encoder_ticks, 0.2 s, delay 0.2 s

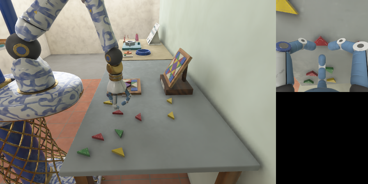R joints -23 37 -23 129 42 21 2, 405 14 43, 0 0 -100, 80 -60 0, 30, tips 0 -23 132, 20 12 132, -20 12 133. Torso joints 581. Base. Camera 499 -612 470, 1 87 -49, 100 -2 -1
1790,2475,1791,3517,2523,2282,2067,30,0,-23,132,20,12,132,-20,12,133,581,0,0,2048

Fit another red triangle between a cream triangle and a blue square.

1790,2474,1791,3517,2523,2282,2067,31,0,-23,132,21,12,132,-20,12,133,581,-5,-3,2048
